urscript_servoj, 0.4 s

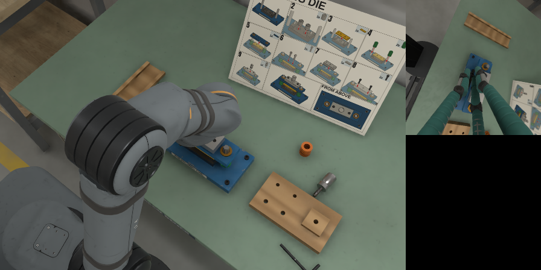R joints 76 -76 15 125 31 51 -24, 412 -10 169, 10 48 -87, 38 79 48, 15. Torso joints 784. Camera 111 -365 970, 36 32 -88, 61 -79 -4
servoj([1.3255, -1.3202, 0.2544, 2.1811, 0.5475, 0.8859, -0.4127])
rq_move(224)
set_torso([0.784])

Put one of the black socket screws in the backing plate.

servoj([1.5026, -1.1176, 0.6684, 1.8908, 0.6228, 1.4403, -1.2660])
rq_move(255)
